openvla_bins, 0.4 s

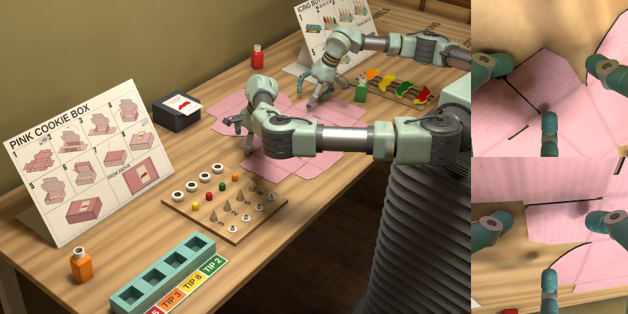R 260 -206 2143, -35 72 60, -88 -4 -47, 73, tips 0 -45 146, 39 22 147, -39 22 147. L 44 -55 1933, -13 57 81, -75 -59 30, 73, tips 0 45 147, 39 -22 147, -39 -22 147. Base. Camera 1123, 1 -81 -59

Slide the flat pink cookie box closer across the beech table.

131 133 121 128 128 128 133 128 128 128 128 128 128 128 128 128 137 130 126 128 128 128 133 128 128 128 128 128 128 128 128 128 128 128 128
